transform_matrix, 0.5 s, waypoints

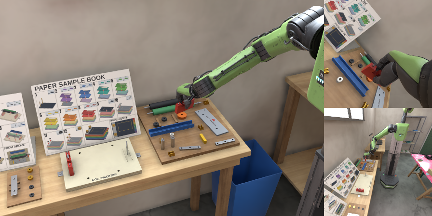R 290 -555 156, -13 -23 -96, 25 -95 20, 10, tips 15 35 124, 24 61 125, 7 60 125, -10 42 57. Base. Camera 802 615 1052, -27 -77 -58, -94 34 -1
matrix: 0.960 0.251 -0.128 0.290 0.217 -0.948 -0.232 -0.555 -0.180 0.195 -0.964 0.156; gripper: 0.010; thumb: 0.015 0.035 0.124; index: 0.024 0.061 0.125; middle: 0.007 0.060 0.125; ring: -0.010 0.042 0.057
base: 0.000 0.000 0.000

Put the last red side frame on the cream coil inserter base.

matrix: 0.686 0.724 -0.071 0.311 0.678 -0.671 -0.301 -0.557 -0.266 0.158 -0.951 0.170; gripper: 0.000; thumb: 0.018 0.057 0.115; index: 0.022 0.050 0.122; middle: 0.006 0.048 0.120; ring: -0.010 0.043 0.056
